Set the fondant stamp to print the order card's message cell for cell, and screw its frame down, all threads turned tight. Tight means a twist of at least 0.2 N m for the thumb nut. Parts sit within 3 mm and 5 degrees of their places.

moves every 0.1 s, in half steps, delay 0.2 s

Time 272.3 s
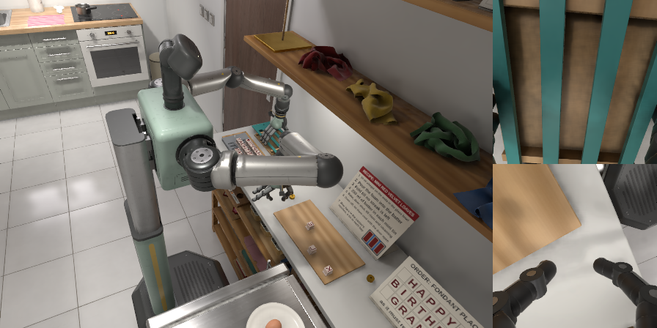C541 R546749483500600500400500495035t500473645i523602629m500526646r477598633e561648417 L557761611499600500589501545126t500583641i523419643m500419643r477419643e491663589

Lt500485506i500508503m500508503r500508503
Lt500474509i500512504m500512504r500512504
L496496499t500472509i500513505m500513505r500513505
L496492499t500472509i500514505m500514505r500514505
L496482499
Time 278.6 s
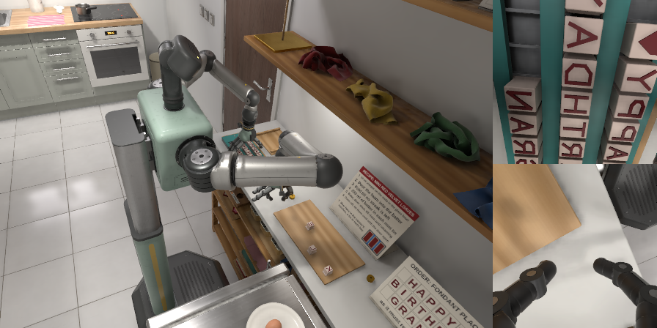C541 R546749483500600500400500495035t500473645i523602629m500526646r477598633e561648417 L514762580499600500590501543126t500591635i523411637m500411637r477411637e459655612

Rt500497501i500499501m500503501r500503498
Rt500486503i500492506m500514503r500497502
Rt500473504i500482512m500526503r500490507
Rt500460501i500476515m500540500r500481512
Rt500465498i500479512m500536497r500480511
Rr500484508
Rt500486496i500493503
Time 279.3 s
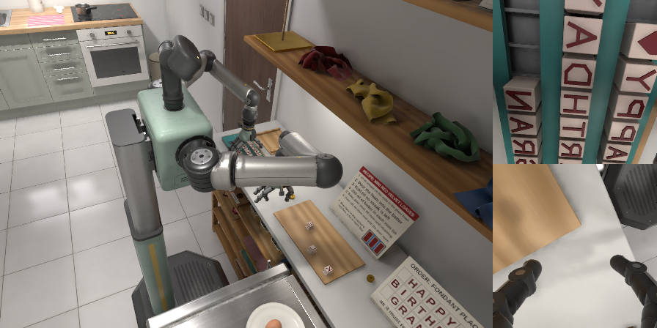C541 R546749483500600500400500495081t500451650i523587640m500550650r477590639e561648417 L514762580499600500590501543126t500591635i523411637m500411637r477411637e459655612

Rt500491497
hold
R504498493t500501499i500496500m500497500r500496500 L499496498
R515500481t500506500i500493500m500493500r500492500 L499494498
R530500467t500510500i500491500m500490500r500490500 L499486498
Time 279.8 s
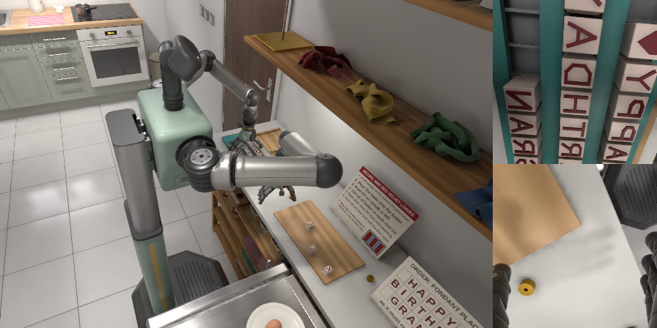C541 R546749483500600500400500495126t500424645i523574647m500573647r477574647e561648417 L514762580499600500590501543126t500591635i523411637m500411637r477411637e459655612

R545498454t500510500i500490500m500489500r500490500 L498474499
R555498443t500509500i500490500m500489500r500490500 L499464498t500496503i500503502m500503502r500502502
R563500436t500507500i500489500m500489500r500489500 L499460496t500493505i500506504m500506504r500506504
R566500433t500506500i500489500m500489500r500489500e483496440 L500464494500496500500t500490507i500509507m500510507r500509507
R568498431t500506499i500489500m500489500r500489500 L508478485500492500500t500488507i500511507m500511507r500511507
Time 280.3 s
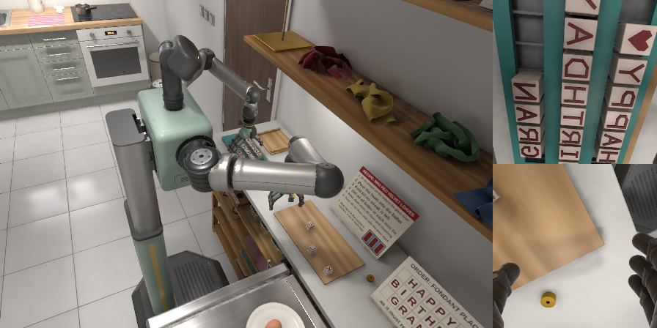C541 R555749474500600500400500495106t500436646i523561647m500560647r477561647e559648406 L515757580499600500590501543126t500591635i523412637m500412637r477411637e458653613

R568498433t500507499i500489500m500489500r500489500 L513490480500488500500t500487506i500511506m500511506r500511506
R568500433t500508499i500489500m500489500r500489500 L514494477500488500500t500488504i500512504m500511504r500512504
R568500433t500509500i500489500m500488500r500488500 L517494472500486500500i500512502m500511502r500512502
R568500431499502498500t500509500i500489500m500488500r500488500 L523496464500480500500t500496501i500510501m500510501r500510501
R566498431t500510500i500488500m500488500r500488500e490498480 L528498459500474500500i500509500m500510500r500509500e545500475
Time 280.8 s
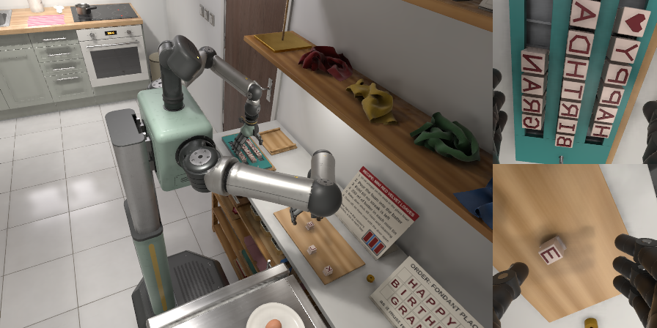C541 R574749456499600500400499495080t500445645i523545647m500544647r477545647e554649391 L517752576499600500587501550126t500576644i523426646m500426646r477426646e460651611

R566498433499500498500t500510500i500490500m500495500r500494500e492494486 L529498456500474500500t500498500i500509500m500510500r500509500
R568498433t500510500i500495500m500495500r500495500 L531498454499474498500t500494500i500511500m500511500r500510500e548494470
R564500434t500510500i500496500r500496500 L530500452499474498500t500491500i500511500m500511500r500511500e548484465
R566500433t500511500 L532498451500472500500t500489500i500511500m500511500r500511500
R566500431t500502499i500497499m500497499 L533498453500472500500t500489500i500511500m500511500r500512500
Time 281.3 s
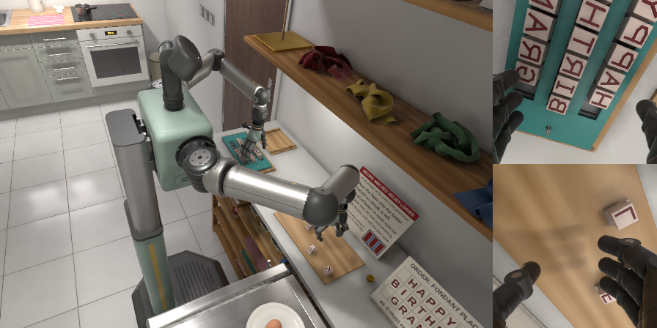C541 R594749437500600500400500496055t500458645i523530647m500531647r477532647e551649384 L525751565499600500573501568110t500570645i523442647m500442647r477441647e472651605

R566498433t500510498i500494499m500494499r500494499 L532498451500472500500t500489500i500511500m500511500r500512500
R567498435t500503500i500500499m500499500r500499500 L530500452500472500500t500490500i500511500m500512500r500512500
R565498436t500502500i500501500 L531498454499472498500t500490500i500512500m500512500r500512500
R563500436t500502500m500503500r500502500 L533498453499472498500t500489500i500512500m500512500r500512500e540490457
R558504440t500502500m500502500 L532500451500472500500t500489500i500510500m500505500r500510500e544484450
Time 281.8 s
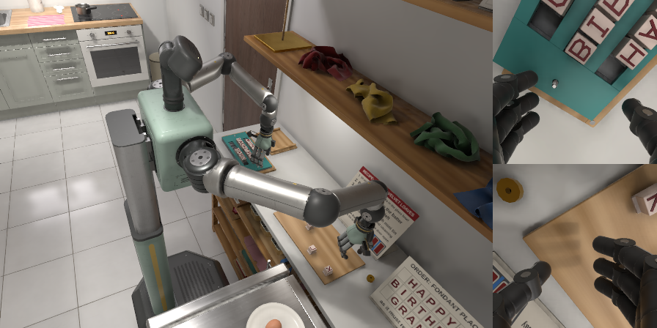C541 R613750419499600501400499496039t500469644i523525646m500525646r477526646e552650386 L535751551499600500553501585079t500555645i523458647m500459647r477459647e484651596

R552512448 L533498453502472499500t500489500i500505500m500505500r500505500
R537520462 L530498452500472500500t500489500i500504500m500504500r500504500
R517526481 L531500454499472498500t500489500r500502500
R504520493 L531500454499472498500t500489500
L530498452500472500500t500497499i500503499m500503499r500502499e534496445
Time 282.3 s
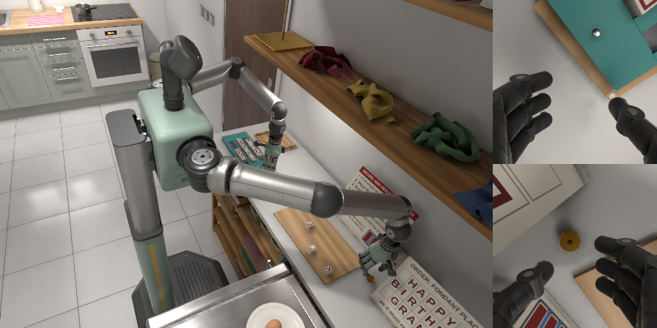C541 R628753404499600501400499496040t500470645i523527646m500528647r477528647e557655397 L544751538499600500528500596054t500541645i523470647m500470647r477471647e494650584

L530496452500472500500t500490498i500506499m500506499r500506499e533488441
L533496453501472498500t500497500i500499500m500500499r500499500e528500446
L533500453500472500500t500495499i500501500m500501500r500501500e526512447
L531500454500474500500t500500501i500497500m500497500r500497500
L533498453499472498500i500498500r500498500
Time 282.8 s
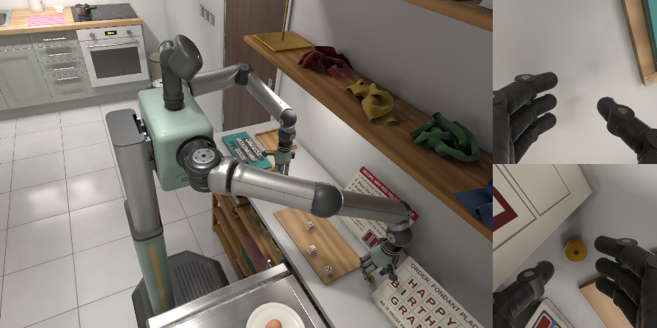C541 R630756403500600501400500496040t500470645i523527646m500528647r477528647e558657399 L554751525500600500501500600037t500530644i523475646m500475646r477475646e503650570

L530498452499472498500
L527498457500474500500
L523500462502478499500
L522502467502480499500
L520502469499482498500
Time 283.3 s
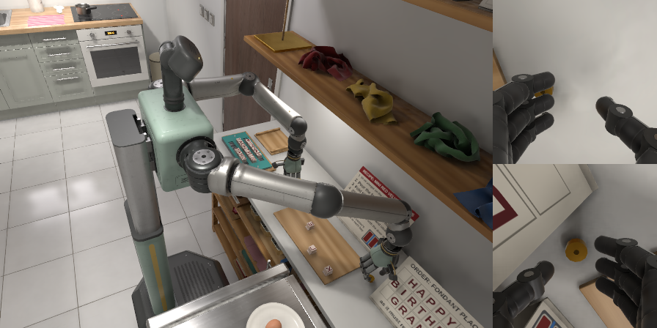C541 R630756403500600500400500496040t500470645i523527646m500528647r477528647e558658399 L563751512499600500476500597040t500530645i523472646m500472646r477472646e508654556

L516504475499486498500
L508506485500490500500
L504508493500494500500
L501510496499496498500
L499508496
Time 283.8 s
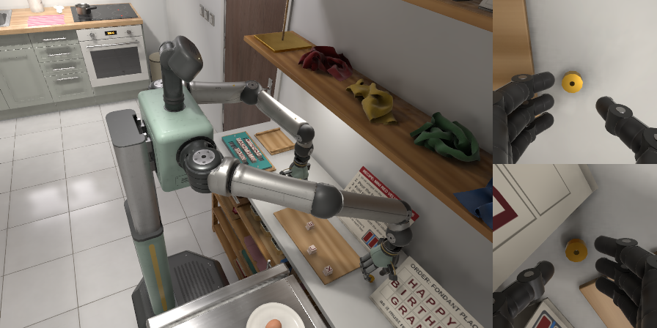C541 R630756403500600501400500496040t500470645i523527646m500528647r477528647e558658399 L569753504499600500461500592040t500530645i523472646m500472646r477472646e511658545

hold
L498500501500500500500
L496498501
hold
hold
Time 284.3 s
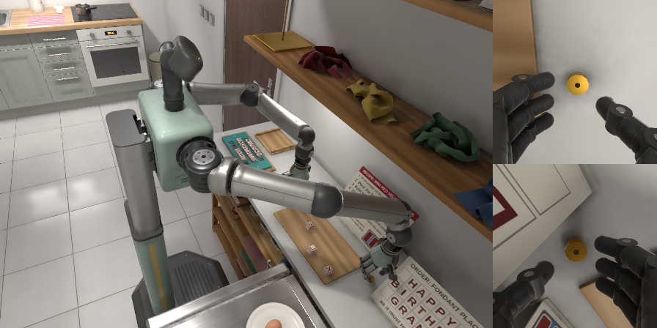C541 R630756403500600500400500496040t500470645i523527646m500528647r477528647e558658399 L569755503500600500460500591040t500530645i523472646m500472646r477472646e511659543

hold
R493496504 L495498504
R491496505
L495498504
hold
R496496501
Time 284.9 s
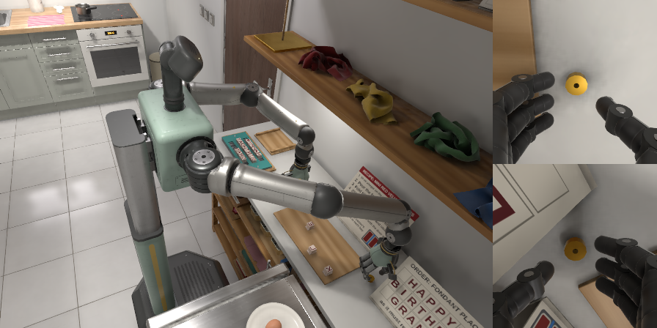C541 R629756404500600500400500496040t500470645i523527646m500528647r477528647e558657398 L569755504500600500460500591040t500530645i523472646m500472646r477472646e511659543

Rm500499500r500499500 Lt500498499
R496506501500496500500t500501500 L494508502
R496518499498492501500t500506499i500497500m500497500r500497500e506528521 L492520502500502500500t500493499i500503500m500502500r500502500
R496526499498490499500t500502500i500499500m500499500r500499500e505534519 L492528502500504500500t500499500i500502500m500501500r500501500e502512491
R496526499499490498500t500504500i500498500m500498500r500498500 L494528502500504500500t500496499m500502500r500502500e500510485
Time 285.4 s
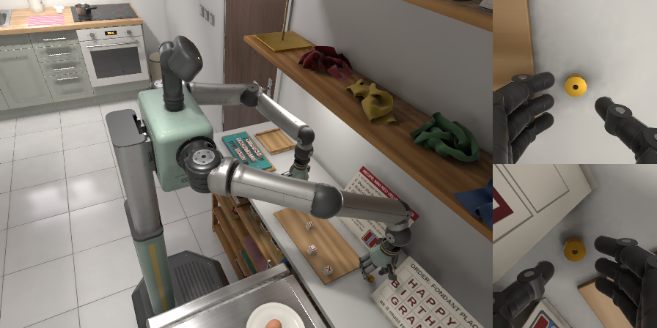C541 R629757404500600500400500494039t500471645i523527646m500527646r477527647e558658398 L569756504500600500460500592039t500529645i523472646m500472646r477472646e511659544

R496522499t500499500i500500501m500500501r500501500 L494522500t500501500e502514487
R494520500500498500500i500499500m500499500r500499500 L492520500m500500501r500500501e500520492
R496512501t500503500i500496500m500496500r500496500 L496514501t500497500i500504500m500503500r500503500
R495506504i500494500m500494500r500495500 L499508502m500504500r500504500
R496504501i500495500r500495500 L496504501i500504500m500505500r500505500
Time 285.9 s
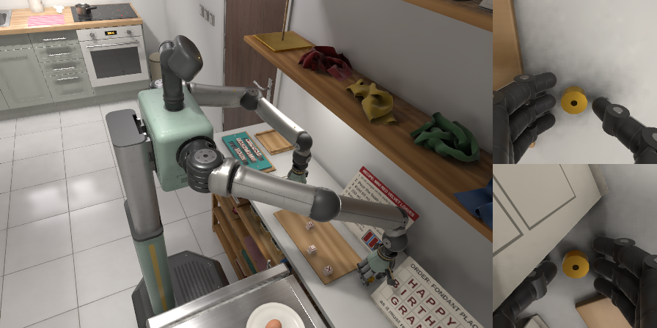C541 R629764403500600500401500488034t500473644i523525647m500525647r477525646e558664401 L568763504500600500462500592035t500526644i523475646m500474647r477474647e511663543

Rt500504500i500495500m500495500r500495500 Lt500496500i500504500m500505500r500504500
R498504501t500504501i500495500m500495500r500496500 Li500504500m500504500r500504500
Rm500496500 Lt500497501i500504500m500505500r500505500
R498496501t500504498i500498499m500497499r500498499 L499496502t500497500
R496488501t500513495i500495498m500492498r500494498 L499486502t500495498i500502499m500503499r500502499
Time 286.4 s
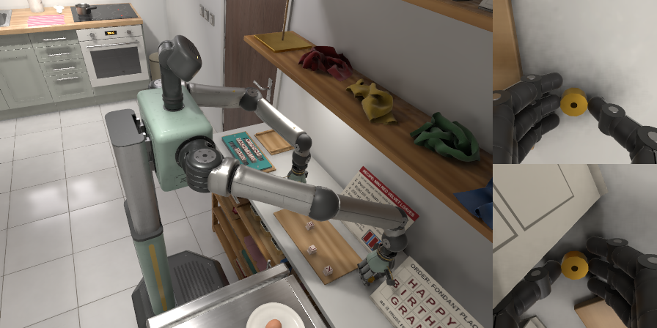C541 R629764403500600500401500488025t500478645i523519646m500521647r477519646e559664402 L568763504500600500462500592025t500522644i523480646m500479646r477479646e511664543

R496472501t500518492i500492497m500489496r500491497 L498470501t500486495i500506498m500507498r500505498
R494454502t500515494i500494498r500493498 L494456502t500481492i500509497m500510496r500508497
R487444512500494500500i500494498m500485495r500495498 L487448512500494500500t500484493i500507498m500511496r500507498
R478442525500486500500t500504499i500500501m500485496r500500501 L477448527500484500500t500487495i500506499m500516495r500506499e493460533
R459456553500468500500t500499501i500504502m500490498r500504502 L462460557500468500500t500493498i500502500m500514496r500502500e485454565
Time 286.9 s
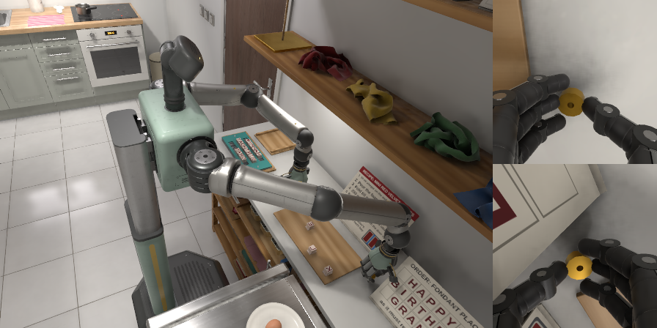C541 R630758404500600500401500488021t500485642i523511644m500524647r477511644e558661399 L568757504500600500461500592020t500515643i523488644m500477647r477486644e511660544

R440476581500448500500t500498501m500491498 L443480585500450500500t500496500i500500501m500514497r500499501e473464595
R429488601500436500500 L431492603500438500500t500498500i500498501m500513497r500497501e462476608
R423494609500432500500t500501500i500502501m500492498r500502501 L425498611500434500500t500499500i500496501m500511497r500496501e452480609
R422496607500432500500m500493498 L427500608500434500500t500501500i500496501m500509497r500496501e445496605
R421498610500430500500r500502500 L425498609501432502500t500501500i500496501m500507498r500496501e436504603
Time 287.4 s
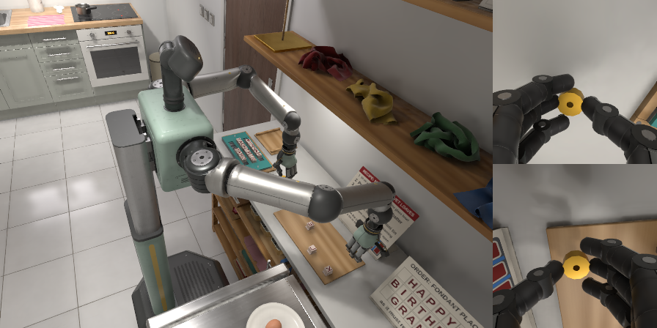C541 R616750423500600500415500448023t500480644i523514646m500521647r477514646e554651390 L555750524500600500427500569020t500516644i523490644m500478647r477488644e504650566

R423496609500430500500i500501500m500495498 L427498608501432502500t500501500i500497501e430510597
R422498607500430500500 L427498610500432500500t500499500m500507498r500498501e418508594
R423498609502432499500t500502499m500495499 L425498611500432500500t500496499m500507498e411508588
R422498607501432502500t500503499 L425498609501434502500t500493498i500501500m500507498r500501500e412508573
R424496607500432500500 L426498606501434502500e408508565
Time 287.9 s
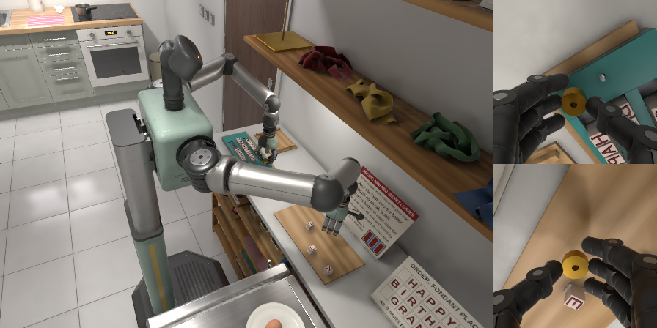C541 R595751452501600499465500406023t500479645i523516646m500520647r477515646e556647395 L536750554500600500401501512022t500520645i523485646m500480647r477484646e485650595

R424498605500432500500t500504499m500494498r500499500 L428500606500434500500t500494498e406506556
R422498607500432500500 L427500608500434500500t500496499
R422498605502432499500 L428498606502434499500t500497499i500499500m500506498r500499500
R422498605502432501500 L428498606502434501500t500498499
R423498603501434502500 L429498603501436502500t500498500m500505499
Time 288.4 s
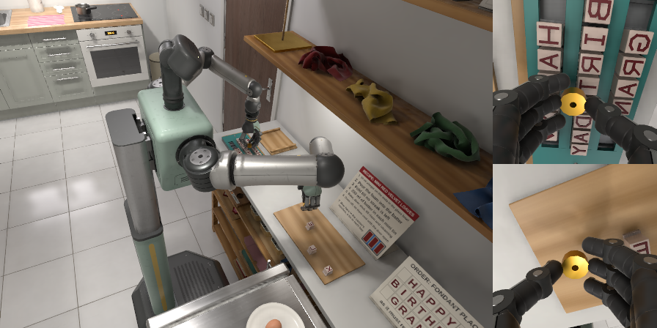C541 R575750481501600499529499404023t500479645i523516646m500520647r477515646e560644414 L516750583500600500413500450021t500519645i523486646m500480647r477484646e457652613

R426498604500432500500 L434498598500440500500m500506498e415502516
R426498604502432499500 L443498585502448499500t500496499e430504509
R423498603502432499500 L457500562502460499500e457506502
R423498603502432499500e468494613 L471504537501474502500t500497499m500505499
R424496605502430499500 L487500518500486500500e492504500
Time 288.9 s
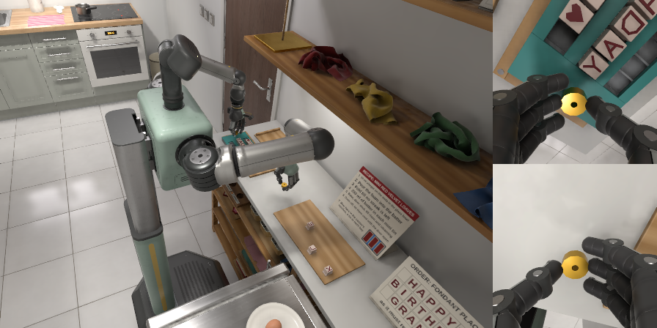C541 R554750510500600500581500441023t500479645i523516646m500520647r477515646e559642441 L498751610500600500452500412021t500520645i523485646m500480647r477483646e431654619

R425498602502432499500
R430500591500438500500t500505498i500499499 Lt500498499i500499500m500505499
R438498582502444499500t500504499 L501496496m500504499
R453500561502458499500 Lr500499501
R471504535502474499500 Lt500497499m500505498
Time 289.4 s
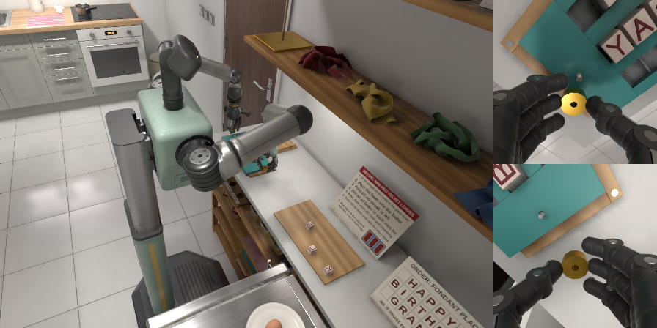C541 R534750537500600499600500500023t500479645i523515646m500520647r477515646e548641471 L496751614500600499461500408022t500520645i523485646m500480647r477483646e427655619

R486504516502486499500 Lt500496499i500501500r500501500
Ri500500501 Lm500506498
R499498498
Lm500505499
hold
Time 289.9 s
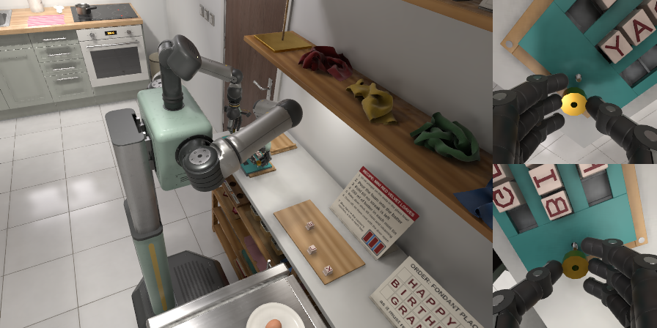C541 R529752545500600500598500518023t500479645i523515646m500520647r477515646e541641480 L496751614500600500461500408021t500520645i523485646m500480647r477484646e427655619

R499498496 Lr500499500
Rt500503499i500501500 L499498496t500497499i500499500
R502500493 L500498494t500498499
R504500491 Lm500504499
L501496496
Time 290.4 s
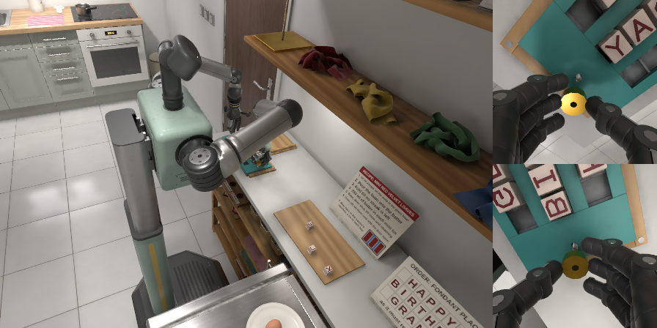C541 R529751545500600500598500518023t500479645i523515646m500520647r477515646e541641480 L496751614500600500461500408022t500519645i523485646m500480647r477483646e427655619

Lt500496499m500505498
Lt500495499i500501500m500506498r500501500
Lt500494498
R498500501 L503500495
R496506507 L509506489500504500500t500495499
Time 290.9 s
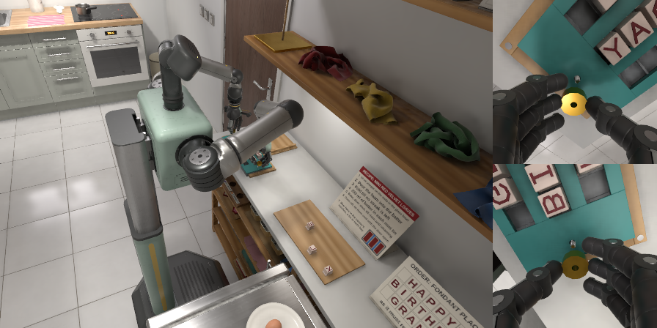C541 R530752544500600500598500518023t500479645i523516646m500520647r477515646e541641480 L496751613500600500461500408021t500519645i523485646m500480647r477483646e427655619

R494512510 L513508486501506502500t500497499
R496512507 L509510489
R497510505500500500500 L506508492502502499500t500498499m500505499r500499500
R498508501 L501508496i500499500
R497506497 L499506496
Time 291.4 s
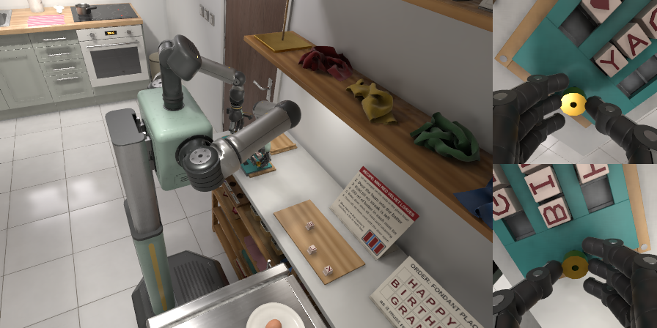C541 R529754546500600500598500518023t500479645i523516646m500520647r477515646e540643482 L499754611499600500458500409021t500519645i523485646m500480647r477484646e431656619

R499506496 L499506496
R499506496 L499504498t500496499m500506498
R499506498 L499506498i500501500r500501500
R499506498 L499506496t500495499
R499504496 L497504497
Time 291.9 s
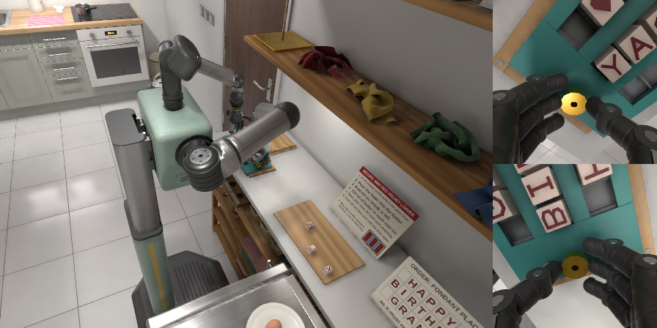C541 R529757547500600500598500518023t500479645i523516646m500520647r477515646e539645483 L499756611500600500458500409021t500520645i523485646m500480647r477483646e431657619

R499502496500510500500 L498502499500510500500
R499500496500526500500t500504499 L498502499500528500500t500496499
R501500498500554500500t500505499i500499500 L498502499500556500500t500497499m500505499
R501500498499586502500t500504499 L497500497498588501500i500499500r500499500e508494498
R501500498499608502500 L497500497498610501500t500498499m500504499
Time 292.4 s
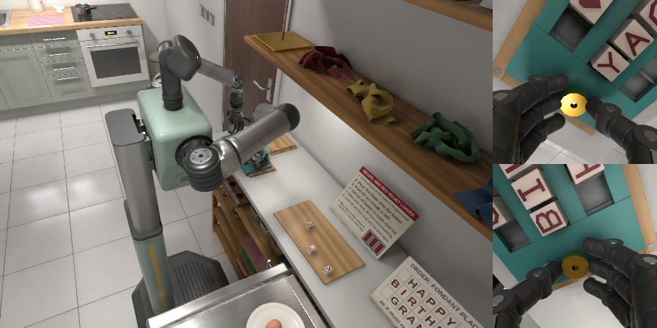C541 R529758547500600500600500504022t500479645i523516646m500520647r477515646e540647483 L499757611500600500445501417021t500519645i523485646m500481647r477484646e432657619

R501500498500614500500t500506499m500495499r500499500 L497500497500618500500e510490497
R501500496500612500500t500506498i500499499m500495499 L497500497500618500500
R503500495498614501500t500507498 L497500497500618500500t500496499i500501500m500506499r500501500
R503500495498614501500i500498500m500495499r500498500e499518502 L497500497500616500500t500495499m500507498e510490497
R501500496498614501500i500499500e497504505 L497500497500616500500t500494499i500502500r500502500
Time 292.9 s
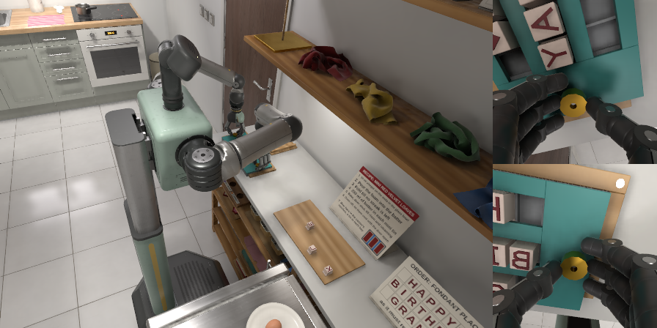C541 R528758547500600500548500413021t500479645i523514645m500518646r477514646e543658480 L499757611500600500401500514021t500519645i523485646m500480647r477483646e432655619

R503498495500614500500r500499500e498500501 L497498497500618500500t500495499
R503500495500614500500t500506498i500501500m500496499r500501500e501502502 L497500497500618500500t500497499m500506498
R502500493498614501500t500504499e497500505 L497500497501618502500t500498499i500499500r500499500
R500498494499612502500t500503499i500502500m500497499r500502500e498500507 L497498497501616502500t500499500m500505499r500498500e508504498
R500500494498612501500e499500502 L498498499500616500500i500498500e501508502
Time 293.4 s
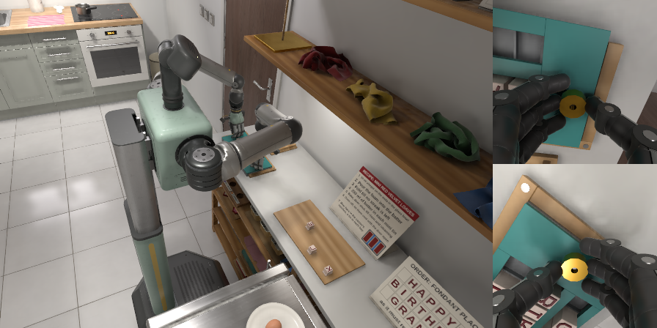C541 R529758547500600500456500410021t500480645i523514646m500518647r477513646e543658480 L499757612501600500457500590021t500518645i523486646m500480647r477485646e433652619

R500500494500612500500e500506500 L498500499498616501500t500499499m500504499
R499498496500614500500t500505499m500495499e499504502 L499500496500616500500t500498499
R499500496499614502500t500506498i500499500r500499500e497498503 L499498496500616500500e502504501
R499500496499612502500t500507498i500498500m500493498r500498500e497500505 L499498498500616500500t500495499i500501500m500505499r500501500
R499498496498610501500t500505498e495500505 L499498498500616500500t500491497i500503499m500506498r500503499
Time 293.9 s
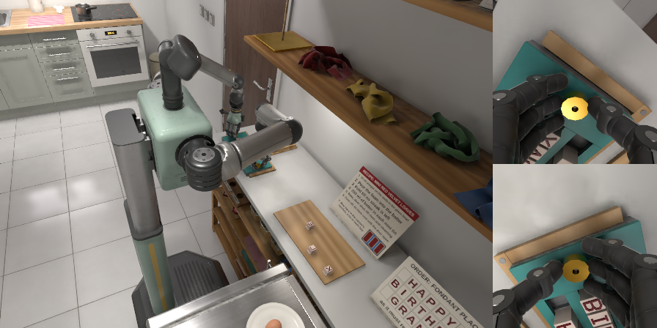C541 R529758547500600500400500495022t500480645i523515646m500519647r477515646e544658480 L498757612500600500561500579022t500521645i523485646m500481647r477483646e433651619

R499498496500612500500t500504499i500499500m500494498e499502502 L501498496500616500500t500489496m500506498
R499500496500614500500t500503499i500501500r500501500e499500502 L500498494500616500500t500490497e502506501
R501498496500612500500t500501500m500495499e497500505 L500498494498616501500t500492497i500501500e499512502
R501498498498610501500i500502501r500502501e497504505 L498498494498614501500t500493498m500507498e508496500
R501500498501614502500e497502505 L498498494500618500500t500495498i500499500e504498499
